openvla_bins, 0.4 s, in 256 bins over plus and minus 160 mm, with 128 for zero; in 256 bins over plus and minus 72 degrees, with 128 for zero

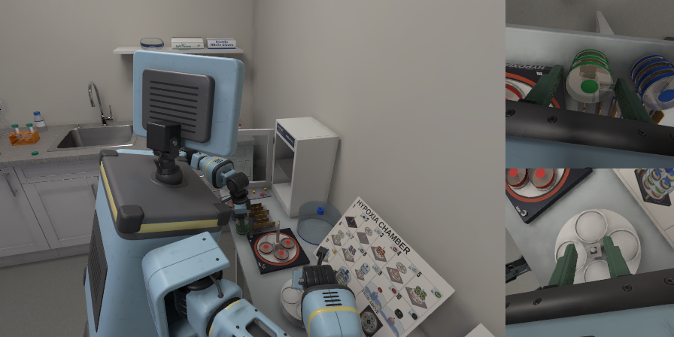R 173 366 864, 5 43 90, 99 11 -11, 37. L -48 239 1209, 6 87 49, -12 -48 87, 74. Base. Camera 850, 2 -87 -49

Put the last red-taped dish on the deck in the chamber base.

128 128 128 128 128 128 87 124 95 127 127 151 139 172 128 128 128
